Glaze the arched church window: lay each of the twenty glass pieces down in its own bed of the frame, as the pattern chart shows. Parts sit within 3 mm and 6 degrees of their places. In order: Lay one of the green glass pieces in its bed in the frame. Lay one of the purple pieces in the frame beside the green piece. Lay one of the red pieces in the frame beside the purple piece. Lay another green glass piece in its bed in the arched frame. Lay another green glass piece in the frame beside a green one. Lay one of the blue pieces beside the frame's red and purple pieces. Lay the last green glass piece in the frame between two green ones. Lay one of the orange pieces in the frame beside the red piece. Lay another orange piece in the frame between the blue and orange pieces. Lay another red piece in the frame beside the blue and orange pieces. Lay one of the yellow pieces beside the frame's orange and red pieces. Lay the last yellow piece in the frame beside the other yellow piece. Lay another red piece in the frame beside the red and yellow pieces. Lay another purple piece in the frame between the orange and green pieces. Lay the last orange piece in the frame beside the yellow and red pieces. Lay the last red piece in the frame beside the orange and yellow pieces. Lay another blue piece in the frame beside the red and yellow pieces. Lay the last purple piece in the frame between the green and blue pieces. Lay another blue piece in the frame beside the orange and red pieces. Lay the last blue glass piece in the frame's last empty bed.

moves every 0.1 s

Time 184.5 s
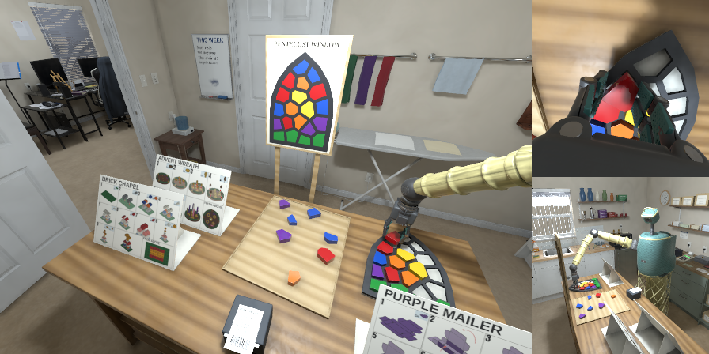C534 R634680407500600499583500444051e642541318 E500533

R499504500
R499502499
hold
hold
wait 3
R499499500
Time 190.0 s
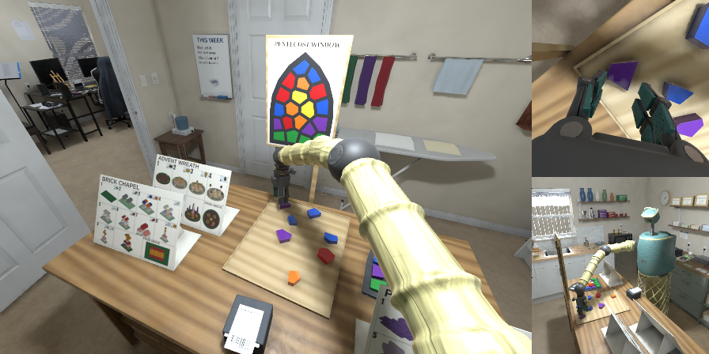C534 R516677463500600499533500405055e551567360 E500533

R498510502
R500506500
R500503500
hold
hold
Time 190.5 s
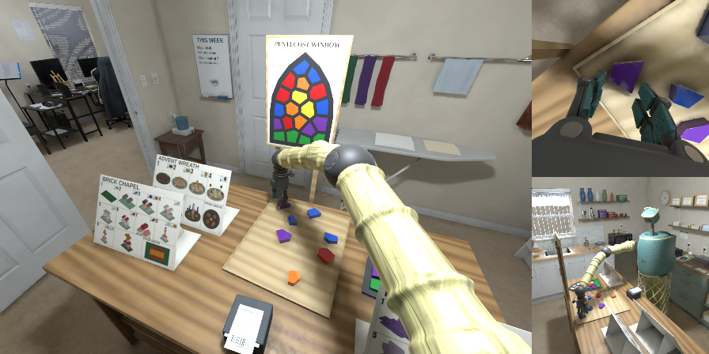C534 R515680464500600500533500406055e549571360 E500533

hold
R500500499
hold
R499503499
R498505499
R498507499
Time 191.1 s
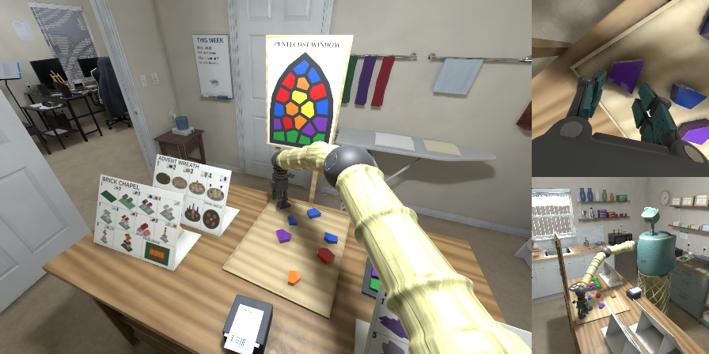C534 R514682463500600500533500406055e549571360 E500533

R500507500
R500506500
R500503500
hold
R500500500500500500480
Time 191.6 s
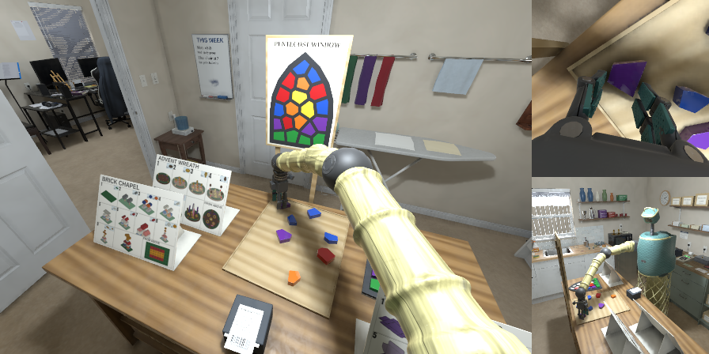C534 R514684464500600500533500406055e549573360 E500533

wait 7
R500501499
hold
hold
R500495500
R501489499
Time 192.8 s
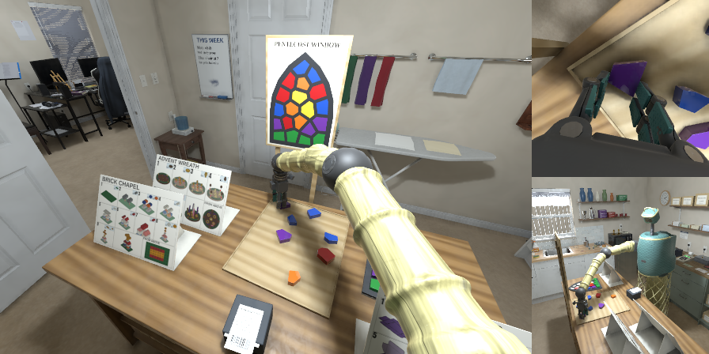C534 R514684463500600500533500406045e549573360 E500533

R502478499
R504472496500499500500
R515472485500492500500
R529477473500484500500e539453492
R541483462499476500500
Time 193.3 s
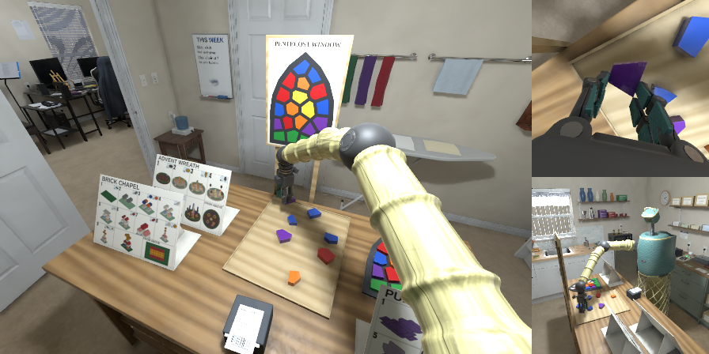C534 R522672457500600501544501410045e559554358 E500533

R548488456499470500500
R549493455499466500500
R547496456498464500500e557475481
R545499458498463499500e556483480
R544500461499463500500e554488479
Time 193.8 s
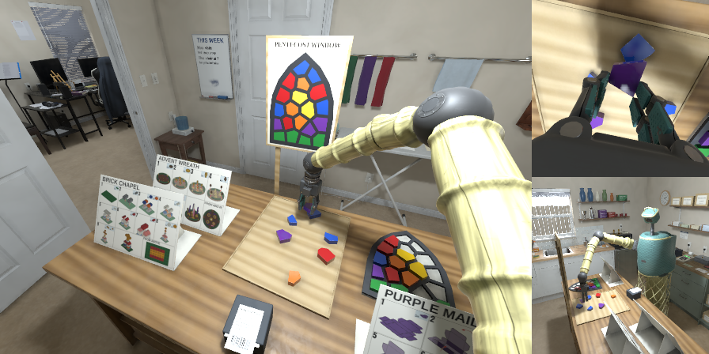C534 R548668434500600501589500454045e589536347 E500533

R542501462499463500500e553491477
R540500462499463500500e551494476
R539500464500463500500e549497475
R539499465500463499500e548499473
R539500465499463499500
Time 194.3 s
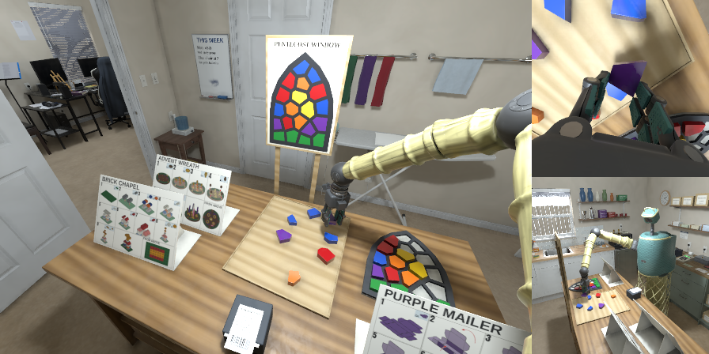C534 R571668414500600501597500523045e617533334 E500533

R538500466499464500500
R538500465500464500500
R538499465500464500500e546506464
R538499464500463499500e546509462
R539500464500463499500e543509460
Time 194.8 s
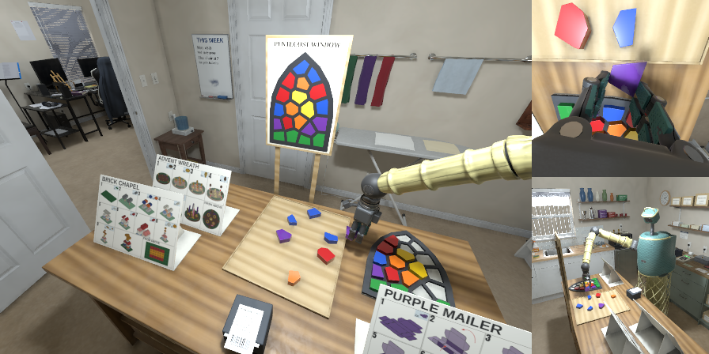C534 R592668395500600501559499581045e643535315 E500533

R541500463499464500500e542510456
R543500461499464500500e542513451
R545500459500464500500e542515446
R547500456500464499500e541520441
R548501456500466499500e539524436
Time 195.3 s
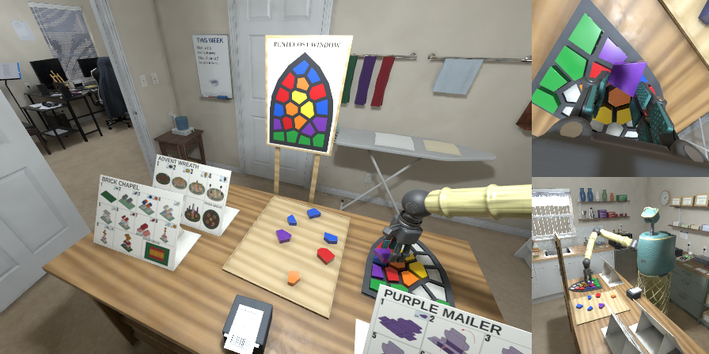C534 R617668374500600501493499600045e667543286 E500533

R548504457499470499500e535530435
R541507463499477499500e528533443
R534508469499483499500
R525512477499490499500
R517516483
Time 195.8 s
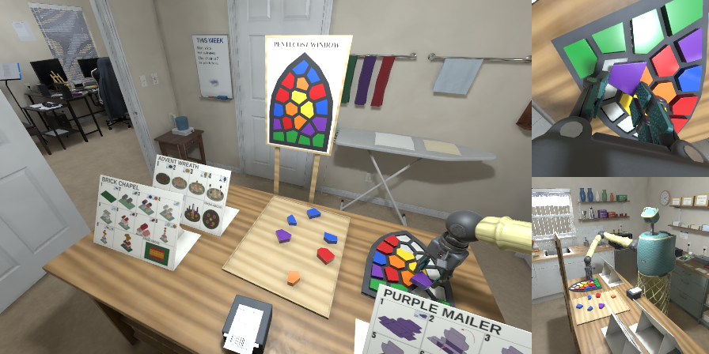C534 R638673355499600500455499589045e681561256 E500533

R509516491
R503514497
R499510499
R498505500
R498501500
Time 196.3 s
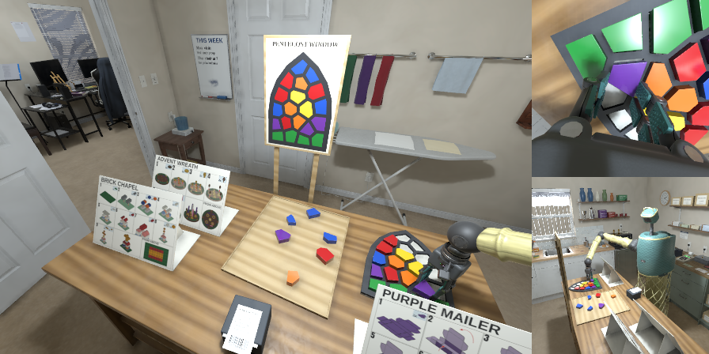C534 R640680352500600500455500589045e680562256 E500533

Re502507496
R499500500
hold
hold
hold
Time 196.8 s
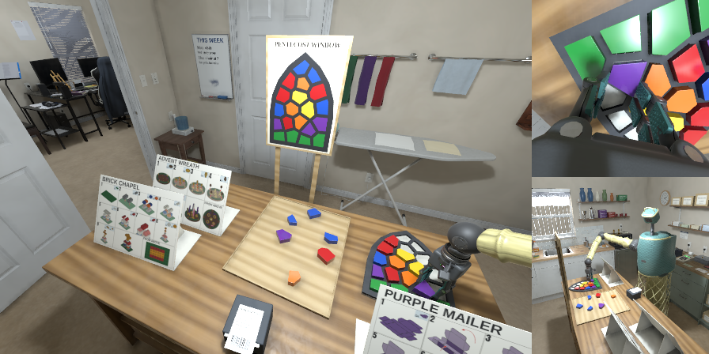C534 R641680352500600500455500589045e682564255 E500533

hold
hold
R498498500
hold
hold
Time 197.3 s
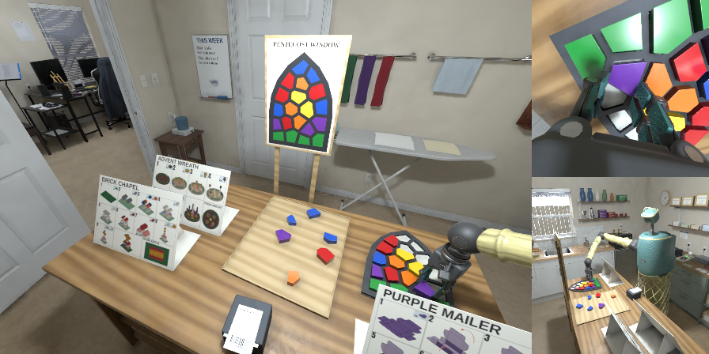C534 R641680353500600500455500589045e681564256 E500533

hold
hold
hold
R500500499
hold
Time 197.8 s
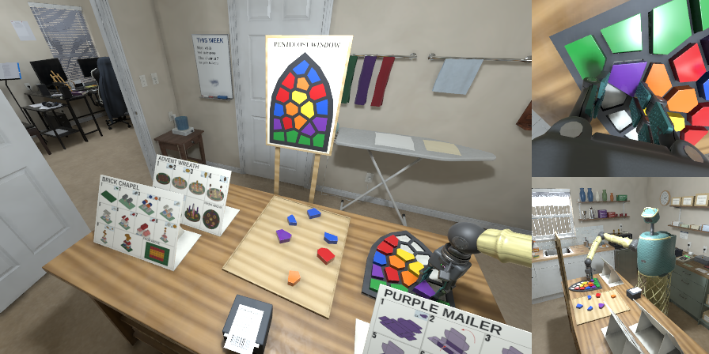C534 R641680352500600500455500589045e682564255 E500533

hold
R498501500
R498503500
R499503500
R500503499
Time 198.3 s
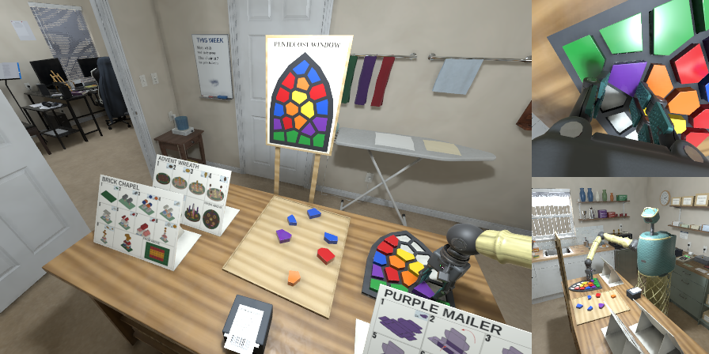C534 R641682352500600500455501589045e682563256 E500533

hold
R499500500
hold
hold
R499499500500500500510
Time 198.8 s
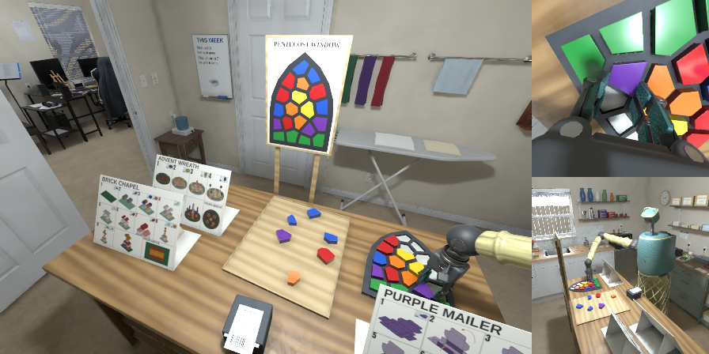C534 R641682352500600500455500589045e682563257 E500533

R500499499500500500506
hold
R499500500
R499499500
R499494500
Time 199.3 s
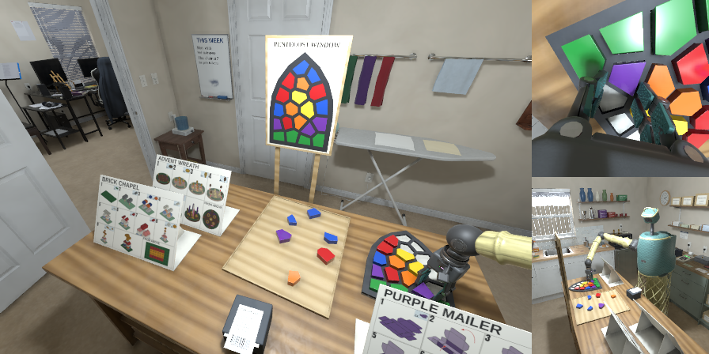C534 R641682352500600500455500589052e682564256 E500533

R498488500
R493482502500501500500
R485479505500503500515
R470481510500507500500e492479520
R456486515500512500500e485472538
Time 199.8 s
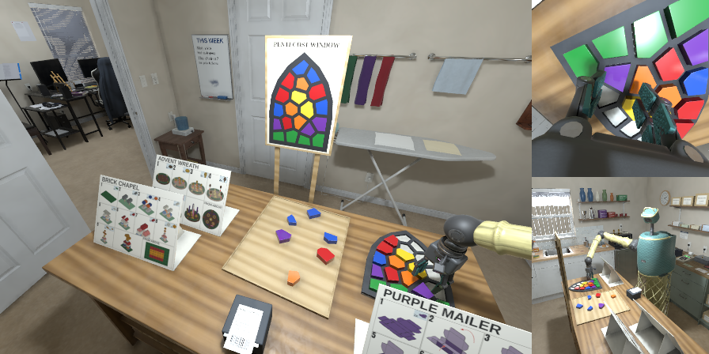C534 R634673355500600500460500592065e679558259 E500533

R446491517500516500500e478467550
R439494517500519500500e474469554
R437496516500522500500e471475554
R437497514500524501500e469479552
R438499511500525501500e467482549
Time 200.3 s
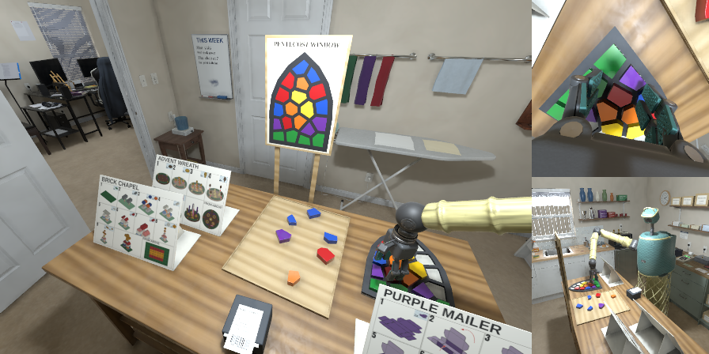C534 R602671364501600500497500600067e665542289 E500533

R439500509500525501500e464484548
R439501505500526501500e463486545
R436499503500526501500e461486543
R435499499501525501500e458487541
R435499496501524501500e455488539
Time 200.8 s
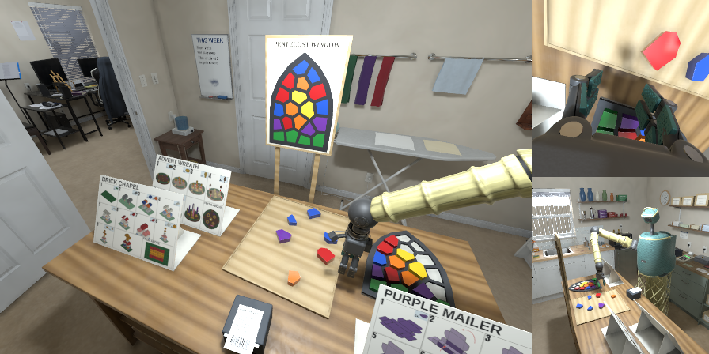C534 R567671366501600500544500590067e642533315 E500533

R437501494500522501500e454491537
R439503492500520501500e452493535
R443506491500517501500e454497532
R449509491500513501500e458501528
R461512492500508501500e466505523
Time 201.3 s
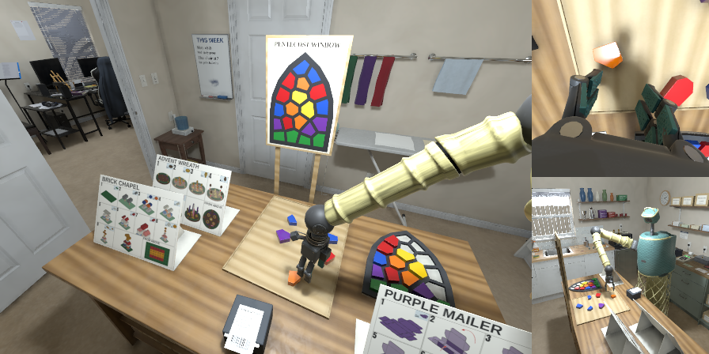C534 R536674361501600500572500570067e616530333 E500533

R472514495e474508518
R485514497e485509512
R494513499e493509508
R498509499e498505504
R500505500e499504502
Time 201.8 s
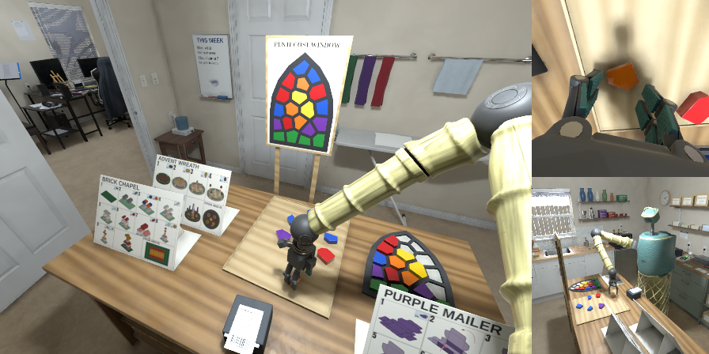C534 R527681359500600500574500568067e607534340 E500533

R500502500e499503501
Re500501500
R500500500
hold
hold
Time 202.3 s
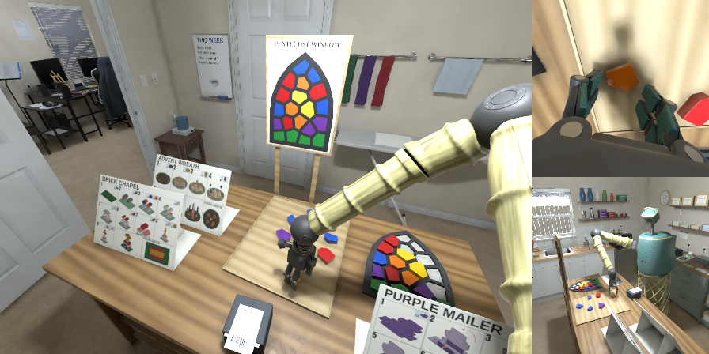C534 R527681360500600500573500568067e607534340 E500533

hold
R499503500
R499506499
R500508499
R500508500
R500507500
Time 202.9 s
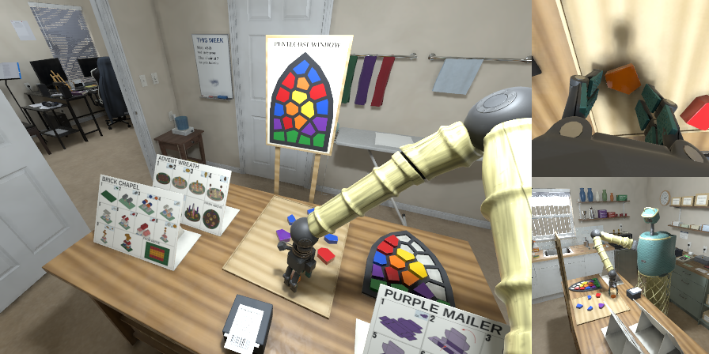C534 R527684360500600500573500568067e606536341 E500533

R500504500
hold
hold
R499500499500500500479
hold
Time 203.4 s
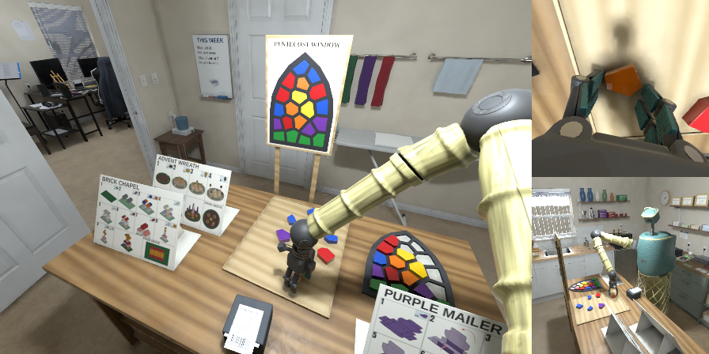C534 R527686359500600500574500568058e605536342 E500533

R500500500
hold
hold
hold
R499494500
R500488500e504494495
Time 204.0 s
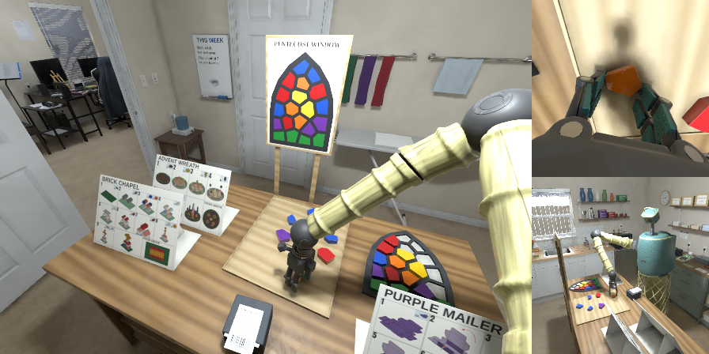C534 R527685359500600500573500568057e605536341 E500533

R501480500e508489491
R505474501e512485487
R518474506500497500500e524486481
R534478510500493500500e536492476
R547485514500490500500e544498472
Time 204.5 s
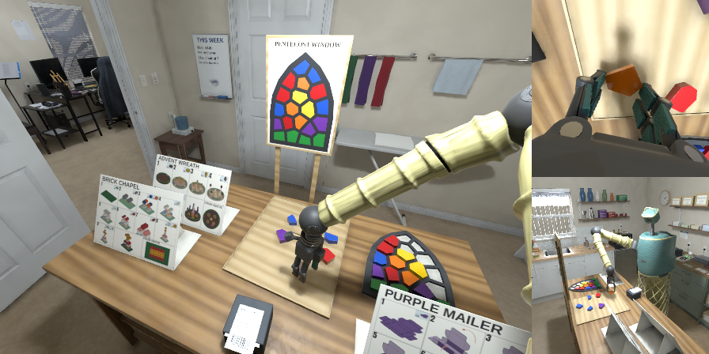C534 R536672362500600500570500572057e617530333 E500533

R554491516500488500500e544503471
R556495517500486499500e543507471
R556497517500485499500e540508471
R556499517500484499500e537511472
R557500518501483499500e535513472
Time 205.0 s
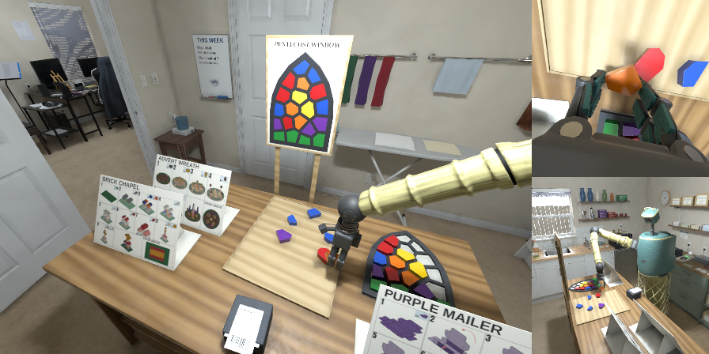C534 R567670372499600500548501588057e641534316 E500533

R557501518501482499500e532514473
R557500518500481499500e529515474
R556499517500482499500e526515476
R556499517500482499500e523514477
R556500518501482500500e520514479
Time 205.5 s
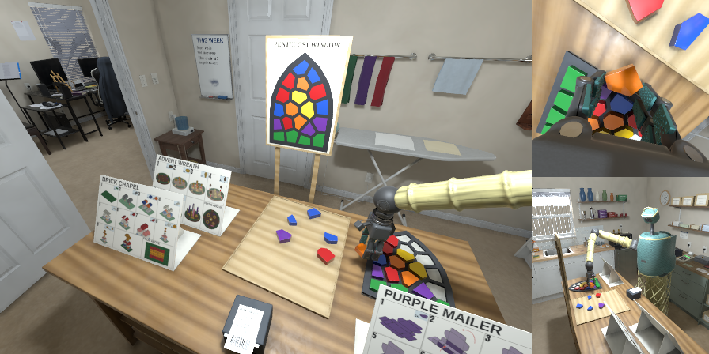C534 R598670382500600499515501599057e657543302 E500533

R556500518501483500500e518515481
R557499518501484499500e515514484
R557500518500484499500e512513487
R555501518500486499500e510515491
R554503517501488499500e508515494
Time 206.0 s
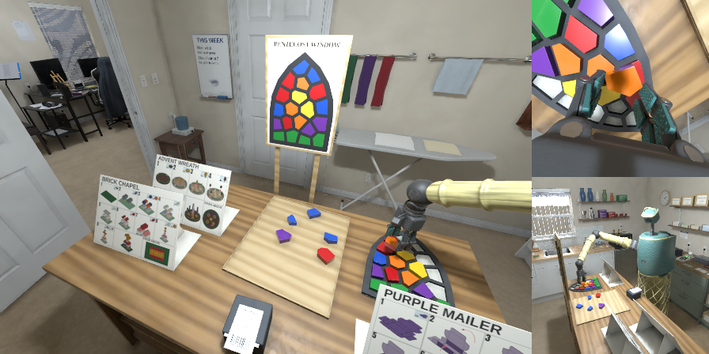C534 R630670392499600499484501599057e665551294 E500533

R550507515501491499500e505514498
R543509513500494499500
R530513510500496499500
R517517506
R507516503501500499500
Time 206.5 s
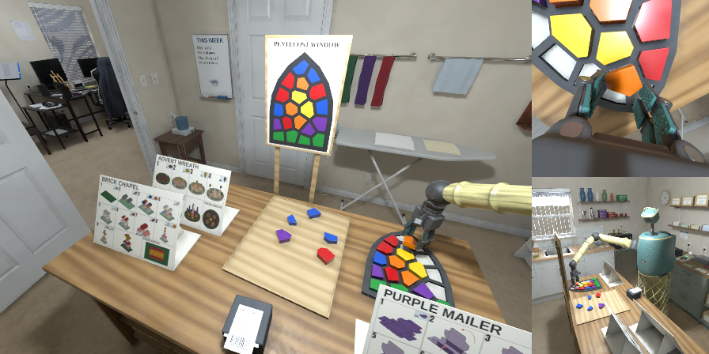C534 R650677398499600499474501596057e666558295 E500533

R501512500
R498507499
R498505499
R499502500
hold
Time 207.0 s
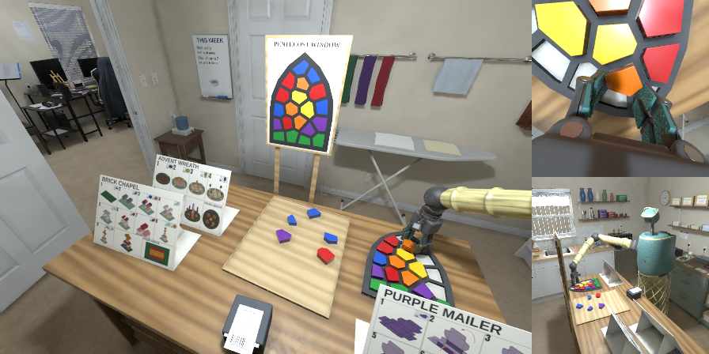C534 R651682398500600500474500597057e665559297 E500533

R499499500
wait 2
R499500500
R499502500
R499502500
R499501500
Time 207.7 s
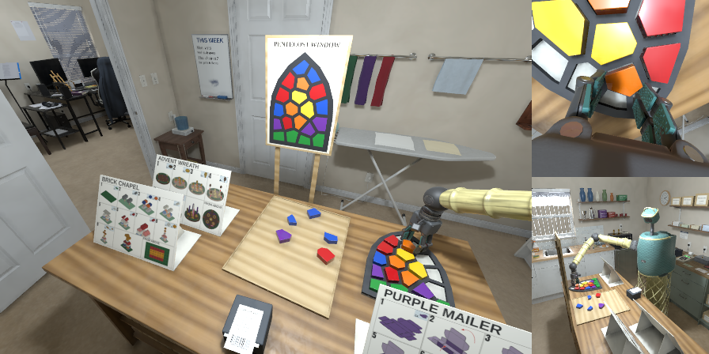C534 R651683398500600500474500597057e665560297 E500533

R499502500
R499504499
R499505499
R499505500
hold
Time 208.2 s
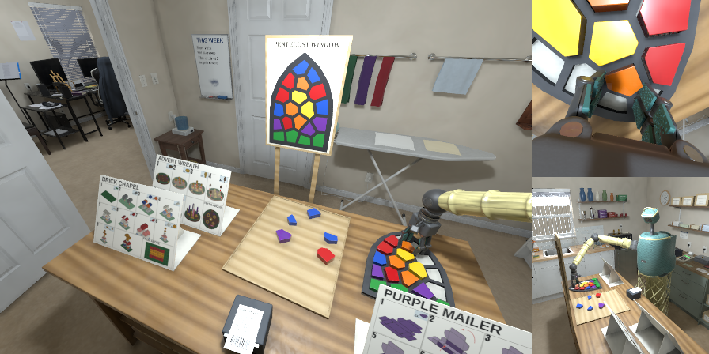C534 R651685398500600500474500597057e664561299 E500533

hold
R499501500501500500510
R499501500500500500507
hold
R499499500
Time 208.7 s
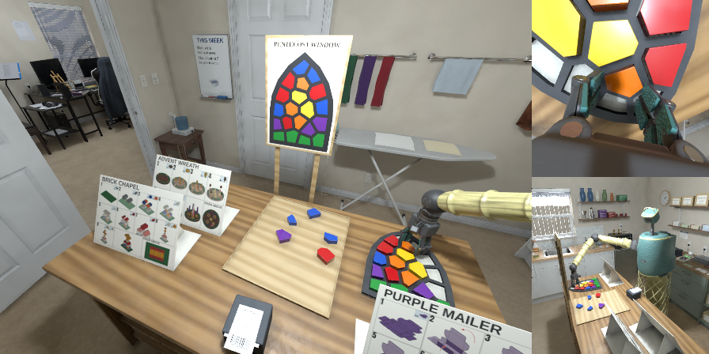C534 R650686399500600499474501596064e664561299 E500533

R499497499
R499493499e503500495
R499488500
R495483499500501500500
R488479498500503500495
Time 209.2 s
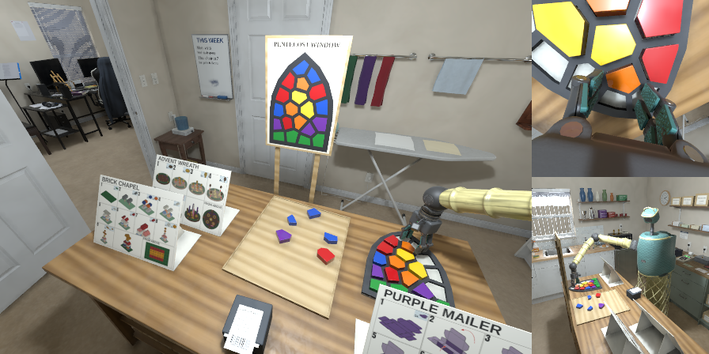C534 R650681398500600500474500597064e665559297 E500533

R475479497500507500500
R461482495500512500500e496485500
R451487494500518500500e492484506
R446490494500522500500e488482511
R443494493499525500500e484483517
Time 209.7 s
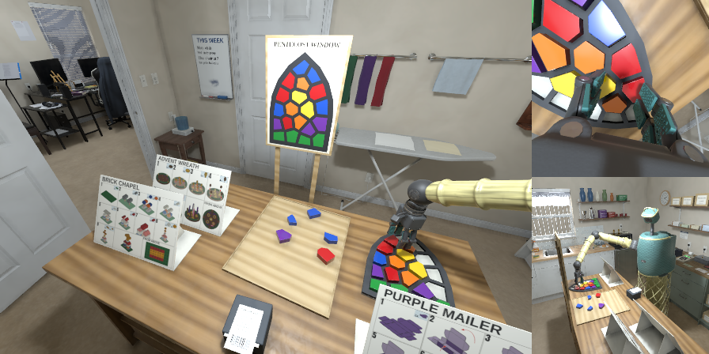C534 R629673396500600501501499600059e662550298 E500533

R442497492499527500500e481483520
R442498492500528500500e478482522
R442499493500529501500e475481523
R442499493500529501500e472482525
R443500493499527501500e470483526
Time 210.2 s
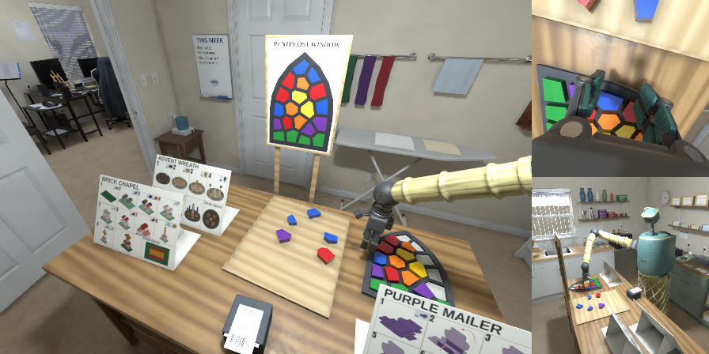C534 R597672391501600500552499585059e649540311 E500533

R443501493499525501500e468485527
R445503493500523500500e466487527
R449505493500518500500e467490525
R455506494500514501500e470493522
R464508495500508501500e476498518
